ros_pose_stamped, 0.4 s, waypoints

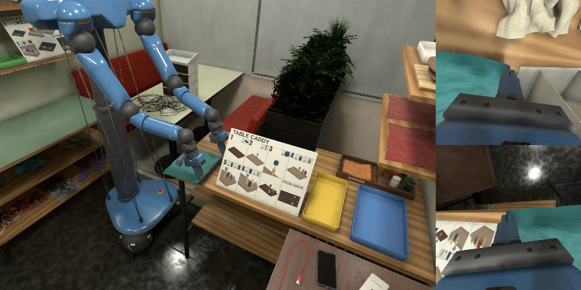R 678 -192 65, 35 -1 -94, -94 3 -35, 2. L 685 52 65, 35 -1 -94, 94 -2 35, 2. Base. Camera 1182 -1024 915, -37 74 -56, 89 46 2
right_pose: {position: {x: 0.6780, y: -0.1920, z: 0.0649}, orientation: {x: -0.686, y: 0.706, z: -0.128, w: 0.122}}
right_gripper: {position: 0.0017}
left_pose: {position: {x: 0.6848, y: 0.0515, z: 0.0646}, orientation: {x: 0.705, y: 0.687, z: 0.122, w: 0.127}}
left_gripper: {position: 0.0017}
base: {forward: 0.0000, left: 0.0000, turn_left: 0.000}

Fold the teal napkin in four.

right_pose: {position: {x: 0.6493, y: -0.1912, z: 0.0879}, orientation: {x: -0.686, y: 0.706, z: -0.128, w: 0.120}}
right_gripper: {position: 0.0000}
left_pose: {position: {x: 0.6561, y: 0.0533, z: 0.0877}, orientation: {x: 0.705, y: 0.687, z: 0.122, w: 0.126}}
left_gripper: {position: 0.0000}
base: {forward: 0.0001, left: -0.0001, turn_left: 0.000}
